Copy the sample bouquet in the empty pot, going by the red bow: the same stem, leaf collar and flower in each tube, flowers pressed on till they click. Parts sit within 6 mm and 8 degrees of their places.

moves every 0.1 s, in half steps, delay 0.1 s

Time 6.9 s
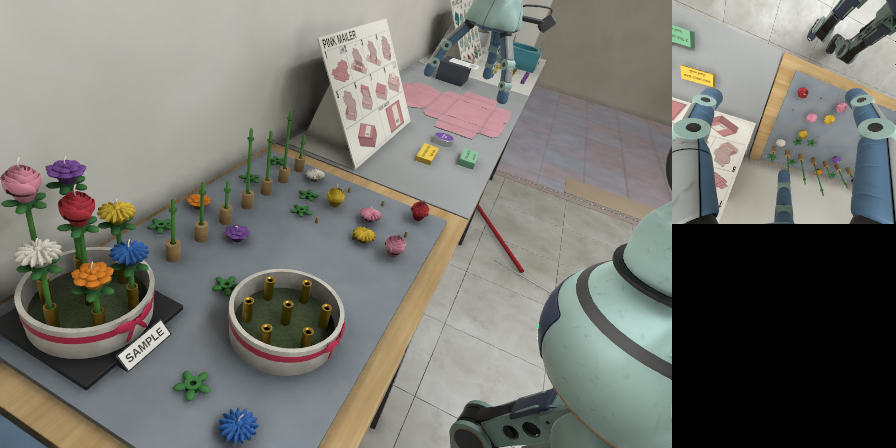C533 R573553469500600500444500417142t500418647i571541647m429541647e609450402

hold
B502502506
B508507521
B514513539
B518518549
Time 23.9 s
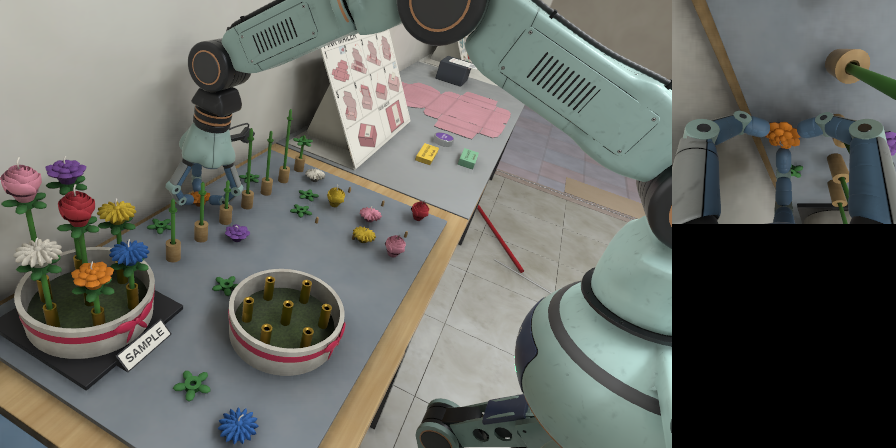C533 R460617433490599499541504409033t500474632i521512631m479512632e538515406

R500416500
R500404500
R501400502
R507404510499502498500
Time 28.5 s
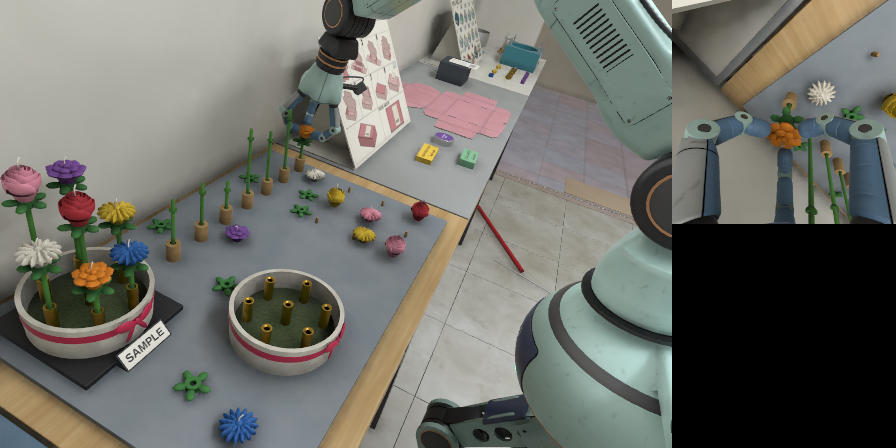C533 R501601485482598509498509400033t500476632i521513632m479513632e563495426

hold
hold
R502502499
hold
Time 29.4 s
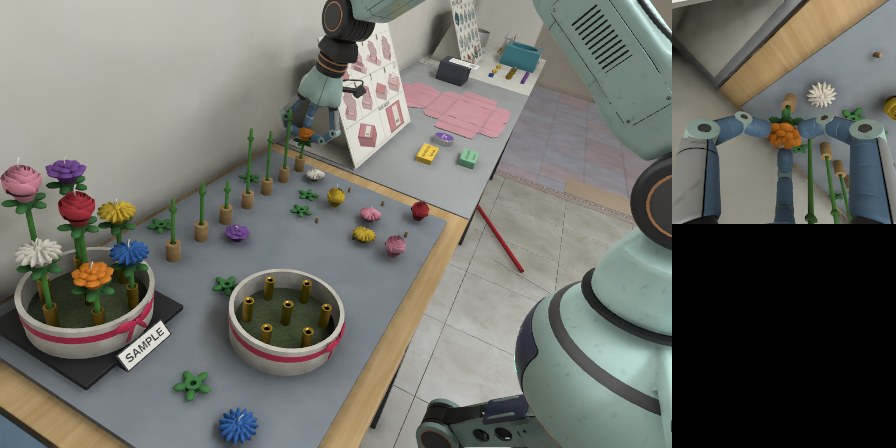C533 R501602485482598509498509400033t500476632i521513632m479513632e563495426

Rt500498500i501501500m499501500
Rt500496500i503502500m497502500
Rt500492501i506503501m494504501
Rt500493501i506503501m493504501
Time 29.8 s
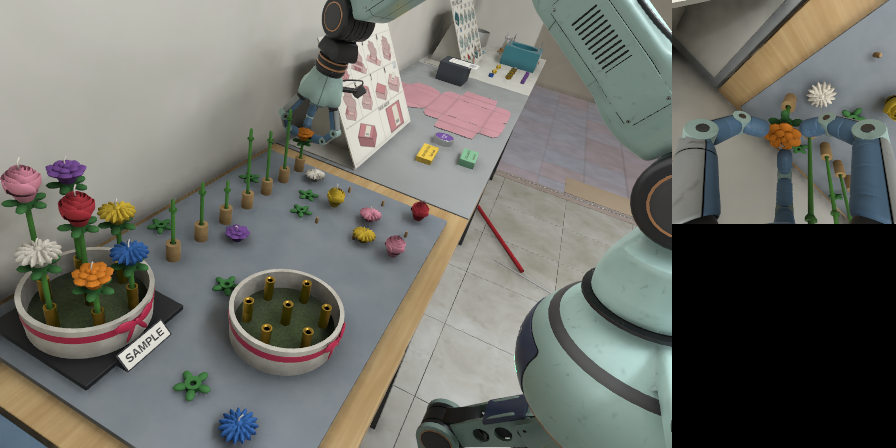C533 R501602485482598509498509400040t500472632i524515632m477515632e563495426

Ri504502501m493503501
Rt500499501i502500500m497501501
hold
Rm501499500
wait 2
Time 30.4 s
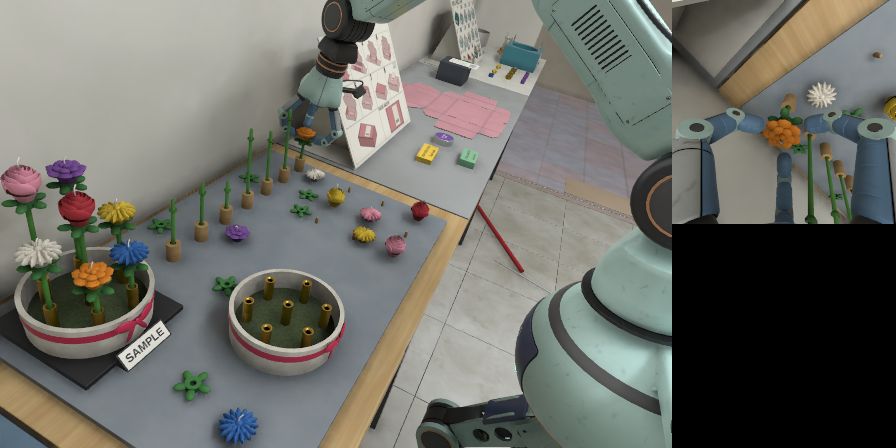C533 R501602485482598509498509400049t500468634i528516633m472517633e563495426

R499496503495500491500
R498494505490500481500
R497496504488500477500
R496500502488500477500
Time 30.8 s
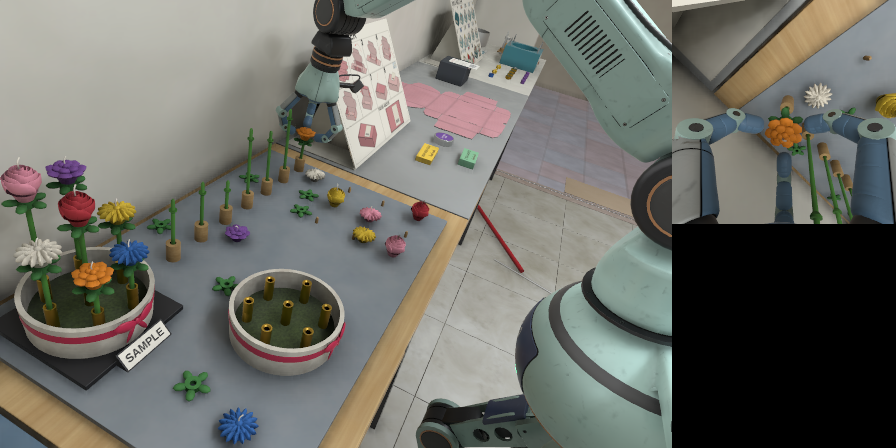C533 R501601485494600503498503400049t500468634i528516633m472516633e560501428

hold
R500502500498500496500
hold
R500500500t500504499i496498499m504497499
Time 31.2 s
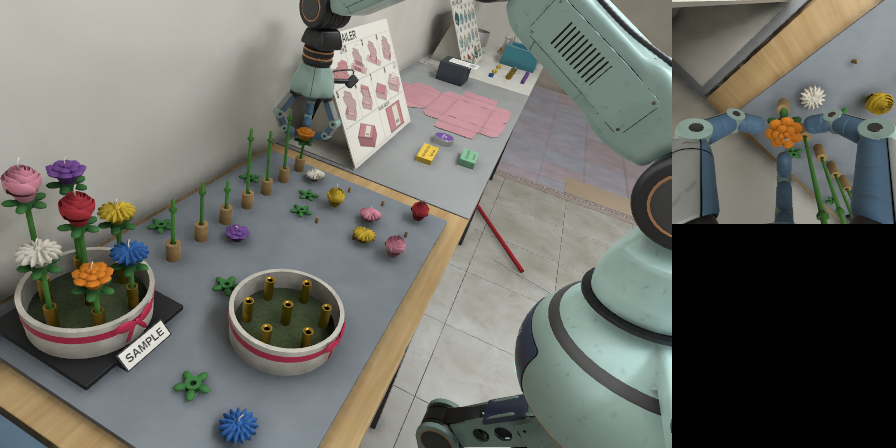C533 R501601485500600500498500400049t500468634i528516633m472516633e558505430

hold
hold
Ri496498500m504498500
Rt500505500i496498500m504498500
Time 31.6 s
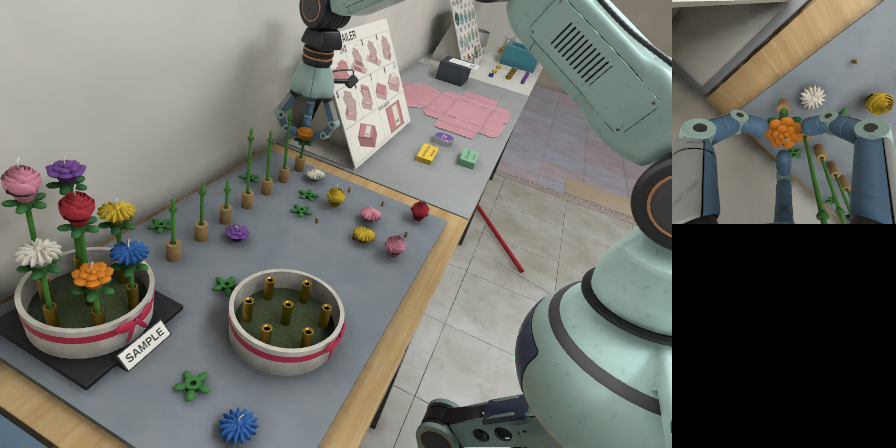C533 R501601485500600500498500400040t500472633i524514632m476514632e558505430

Rt500507500i496498500m504498500
Rt500505500i496497500m504498500
Rt500500499i498498499m502499499
Rt500500498i496497497m505497497
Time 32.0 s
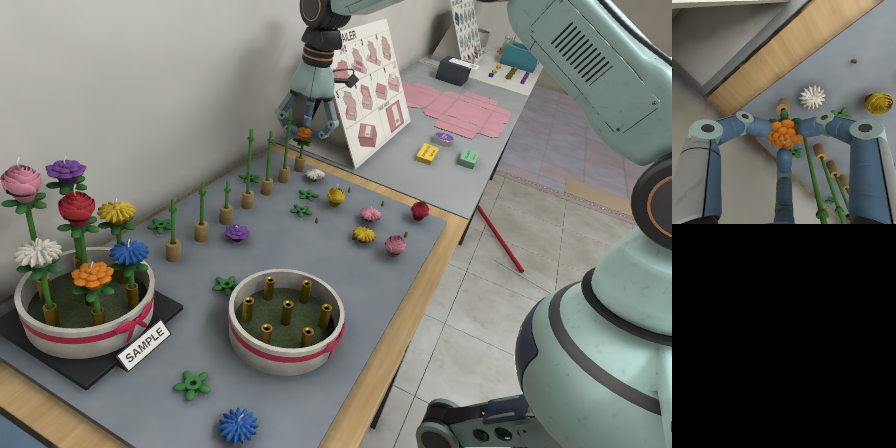C533 R501601485500600500498500400033t500476633i522512633m478513633e558504430

Rt500501498i495498497m506497496
Rt500504498i493497497m507497497
hold
Rt500505498i492497496m508496496
Ri491496496m509496496
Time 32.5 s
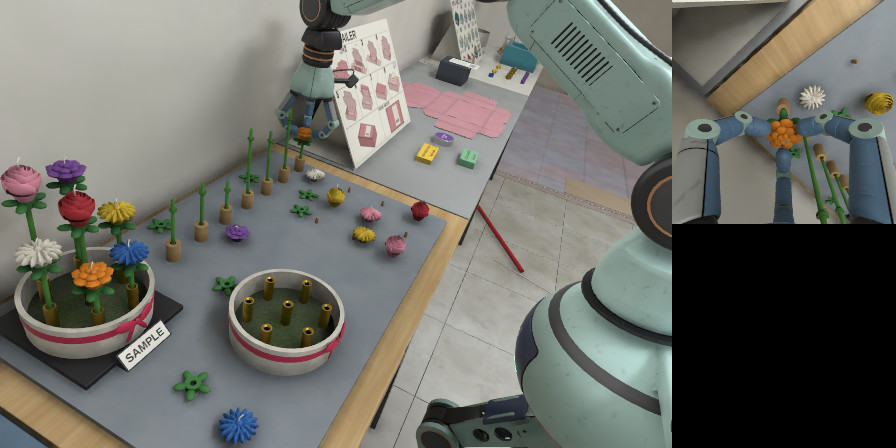C533 R501601485500600500498500400033t500476632i522511632m478512632e558505430

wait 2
Rt500505498m510495495
R499506503t500506497i490496494m511495494
R499512503t500507497i488495494m512494494
R500516500m512494493
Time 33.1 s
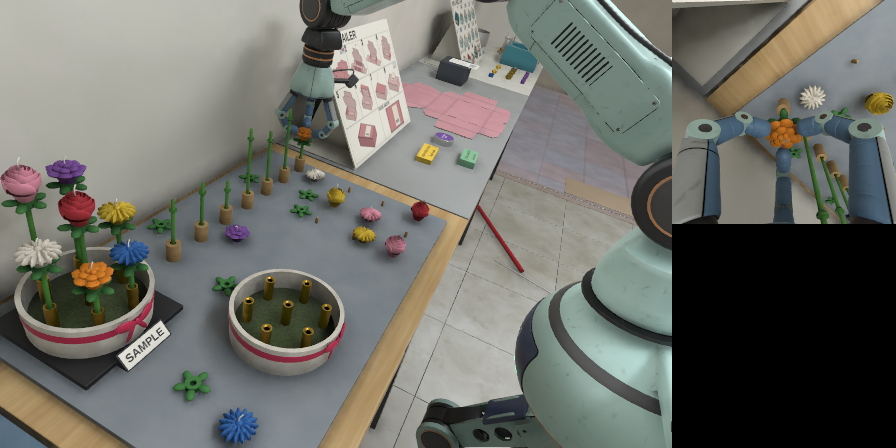C533 R501601485499600500498500400033t500476632i522511632m478512632e558505430

R500516500
R500518500
hold
hold
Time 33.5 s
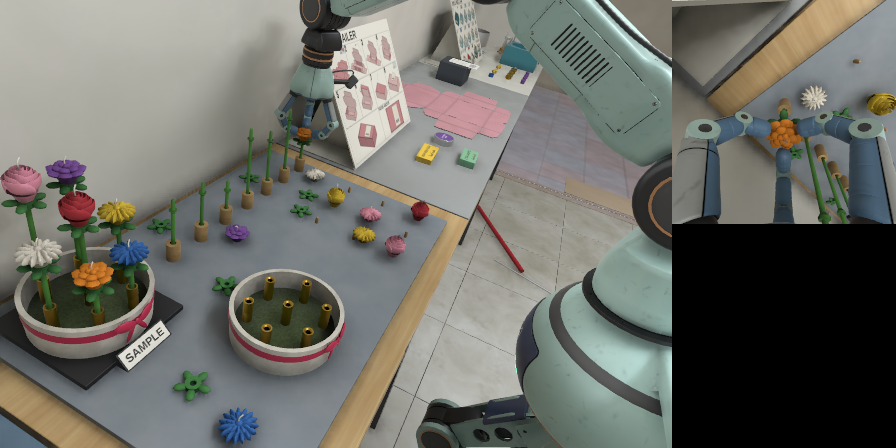C533 R501602486499600500498500400033t500476632i522511632m478512632e558505430

R502498499
R500478500
R498454501
R501438497t500505497i491496496m509496496
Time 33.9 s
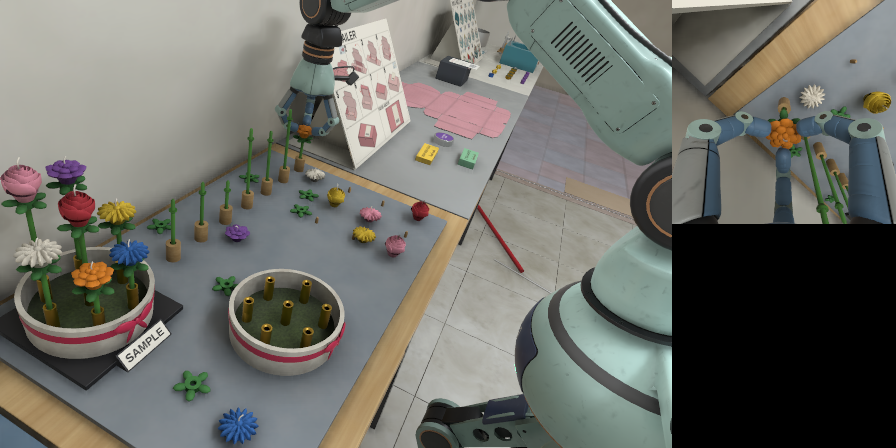C533 R501597486500600500498500400032t500476633i522511632m478512632e559503429

R502432490
R502434478
R503440455
R505450432
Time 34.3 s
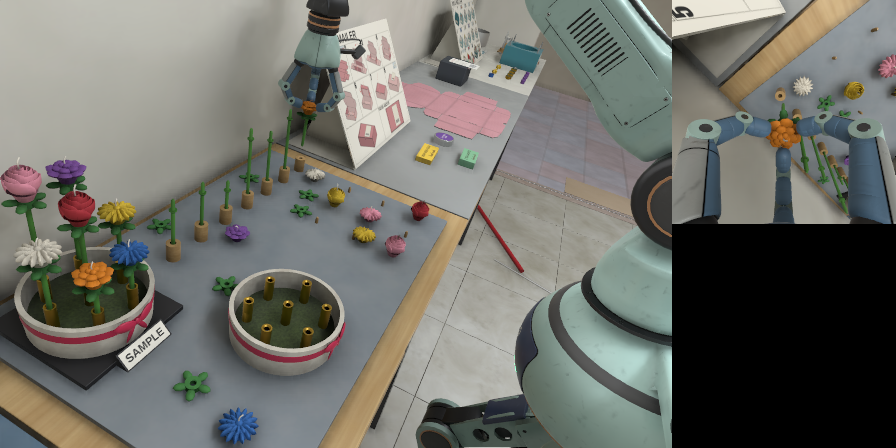C533 R501583480499600500498500400032t500476633i522511633m478512633e562494424

R509462414
R510476404t500506497i490496495m510495495
R510486400t500505497i491496495
R509494398499500498500t500506496i490495494m511495494
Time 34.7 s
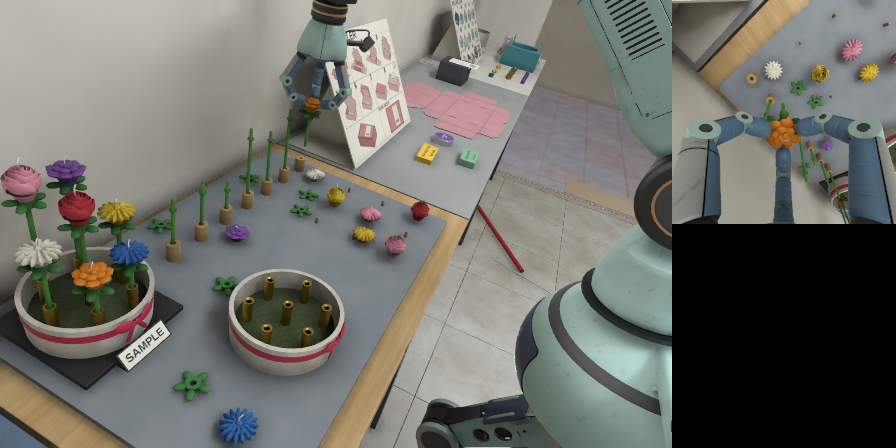C533 R503577460499600501498501400032t500476633i521511633m478511633e567480411

R509498398t500507496i489495493m512494493
R509498398i488494493
R511498397
R512498399
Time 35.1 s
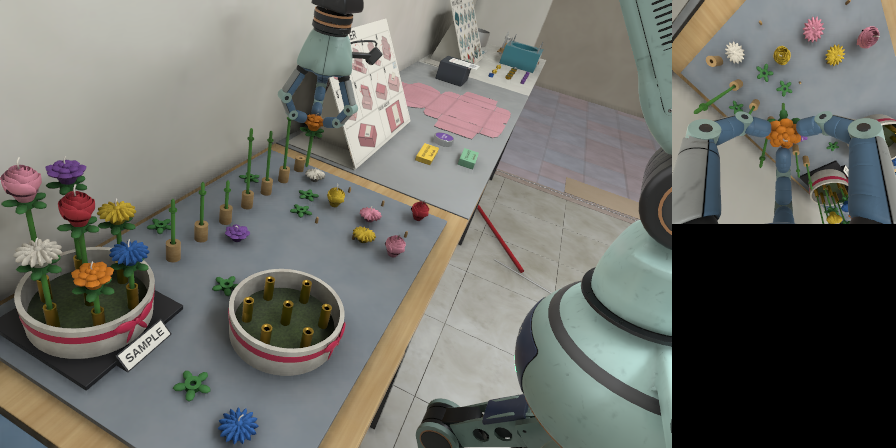C533 R506576437500600501498501400032t500476632i522511633m478511633e572472399

R510498400
R510498400
R511500397
R510500400
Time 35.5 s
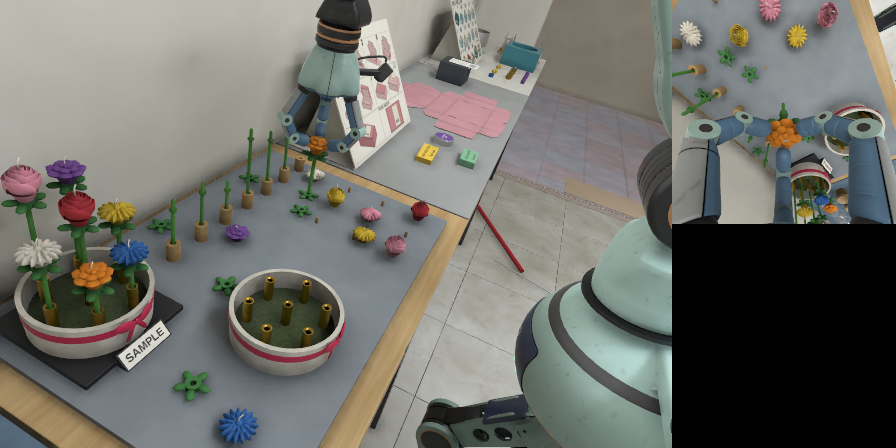C533 R508576414500600501498501400032t500476632i522511633m478511633e577467390

R508498400
R508498400
R509500398
R512500399497502499500
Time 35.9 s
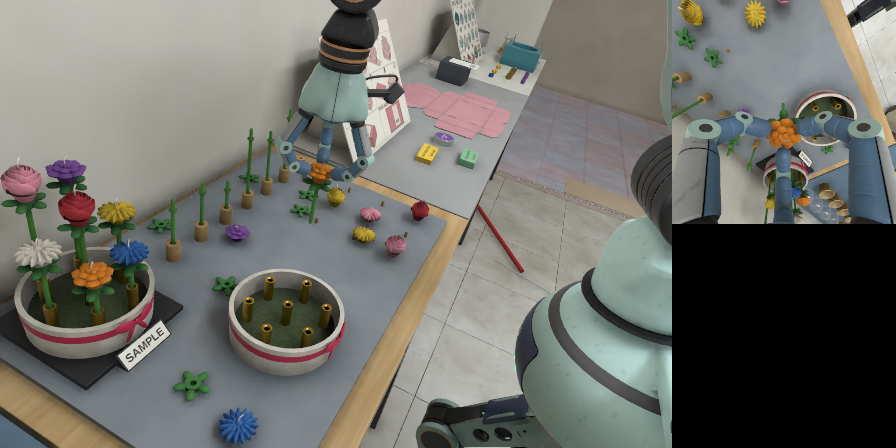C533 R511576392500600501498501400032t500476632i522511633m479511633e581464383

R510500400
R509504398
R508510400
R509518407
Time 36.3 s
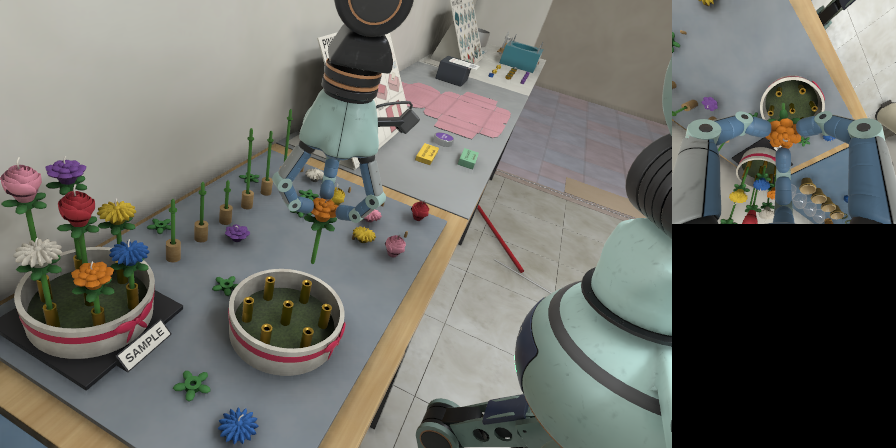C533 R513577369500600501497501400032t500476632i522511633m479511633e582463378

R508528421
R508534442
R503532467
R501526486
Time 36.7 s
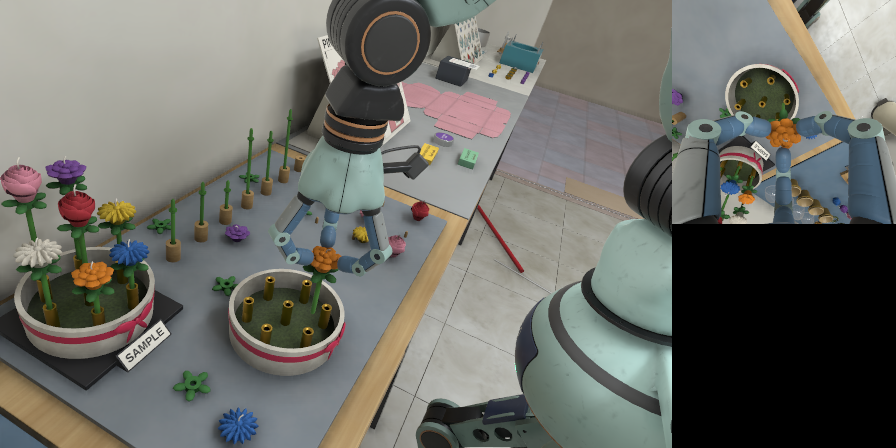C533 R514584356500600501497501400032t500476632i522511633m479511633e577465374

R501516497
hold
R500500500
hold
R500500500
R500504500498500501500
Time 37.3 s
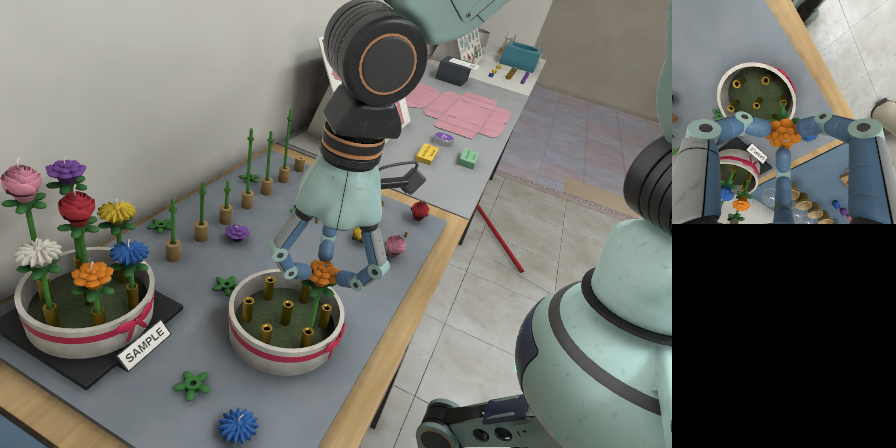C533 R514586355500600500497500400032t500476632i522511633m479511633e576465374

R498508501496500502500
R498510501
R500512500499500503500
R500512500
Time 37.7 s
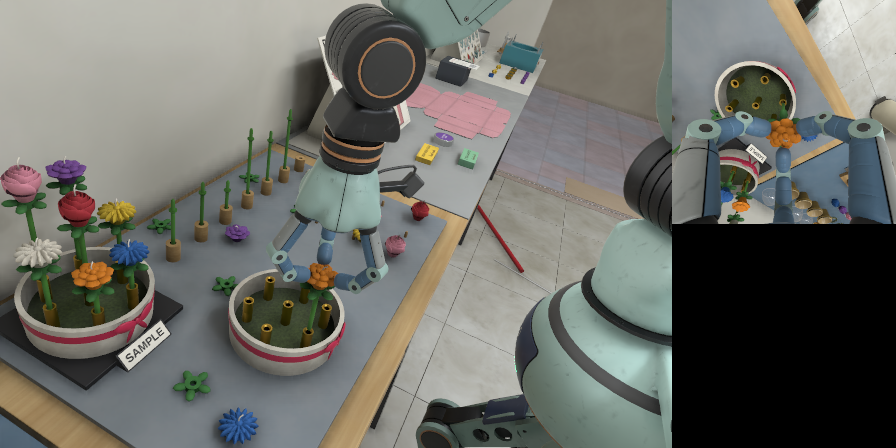C533 R514588355499600498498498400032t500476632i522511633m479511633e575466374

R500512500500500500500
R500512500
R500510500
R502510499
